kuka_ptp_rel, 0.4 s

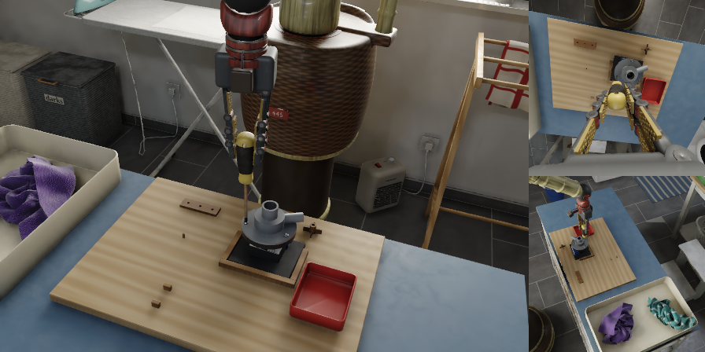R joints -11 19 32 80 1 49 -7, 633 126 283, -1 1 -100, -30 95 2, 31. Torso joints 414. Camera 1292 458 759, -74 -33 -59, -44 90 4

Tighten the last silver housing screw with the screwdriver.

PTP_REL {A1 0.47, A2 -0.78, A3 0.29, A4 0.95, A5 0.36, A6 -0.62, A7 50.79}
GRIP(0.0)
